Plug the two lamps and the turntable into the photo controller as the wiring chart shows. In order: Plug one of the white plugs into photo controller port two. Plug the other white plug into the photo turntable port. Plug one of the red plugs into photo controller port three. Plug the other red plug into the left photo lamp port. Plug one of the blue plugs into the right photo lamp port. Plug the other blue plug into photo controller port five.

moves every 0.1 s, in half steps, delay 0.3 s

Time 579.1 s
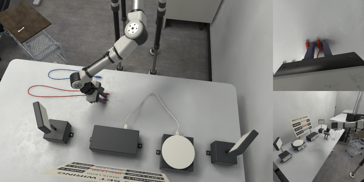C563 R456772373548588496491501400027e500681415

hold
hold
hold
hold
hold
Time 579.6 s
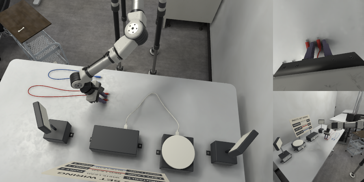C563 R456772373548588496491500400027e500681415

hold
hold
R502496499
R505474494500504500500
R507452489500510500500
R512448484500522500500
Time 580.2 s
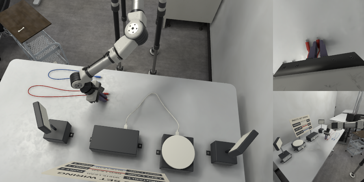C563 R456771373548588496491500400010e500681415

R516454476500534500500
R520462469500544500500e537456497
R523468466500550500500e539456498
R525474465500552500500e545462503
R525480467500552500500e552466507
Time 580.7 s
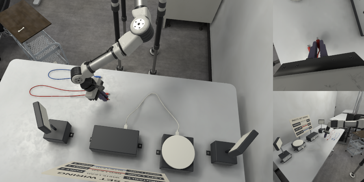C563 R459760369546588486471500404010e506674414

R528488468500552500500e553470509
R531494472500552500500e554474511
R531498472500552500500e557476514
R531502472501554502500e557484516
R532504474500554500500e556486518
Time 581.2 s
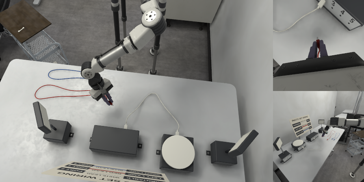C563 R466755360534588466429500429010e518664414

R532504474500552500500e552484520
R530504474500552500500e550486520
R528506475501552502500e546488521
R522508468501546502500
R512514459500538500500
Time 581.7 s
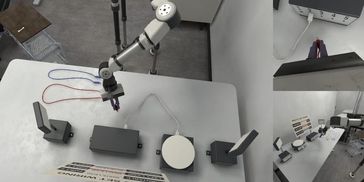C563 R474755352514588454404501472010e533659419

R504522451500530500500
R495526449500524500500e480520489
R496516466
R498504488498504501500
hold
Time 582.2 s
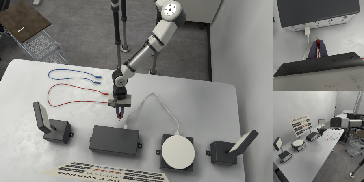C563 R478760342496588453400500509010e539660421

hold
R495508489
R489516478
R489512476
R493504477
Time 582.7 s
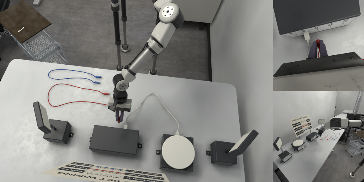C563 R477761339494588452401500513010e537662420

R498500480
R499500484
R498500486
R497500484
R499500482
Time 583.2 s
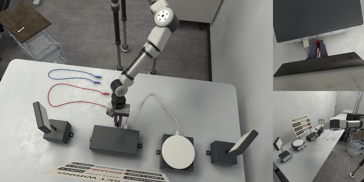C563 R475763333494588452401500513010e532666419

R498500480e483502493
R498500480
hold
hold
R499500498
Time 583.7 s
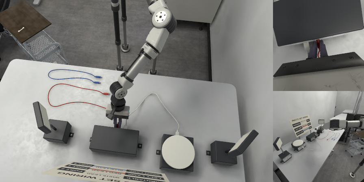C563 R475763330494588454401500513010e530667418

R499500504
R500500506
hold
R500498506502500499500
hold
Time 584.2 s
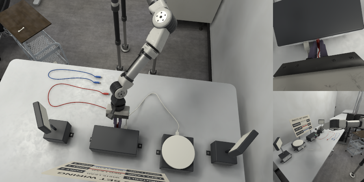C563 R475763330494588452401500513010e530666418

hold
R501500502
R499500498502500499516
hold
R499500498
hold
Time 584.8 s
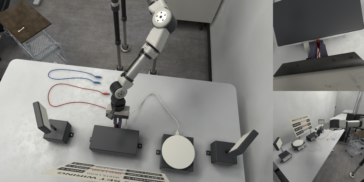C563 R475763330494588452401500513010e530666418

hold
hold
R499496503
R502482514
R504466526
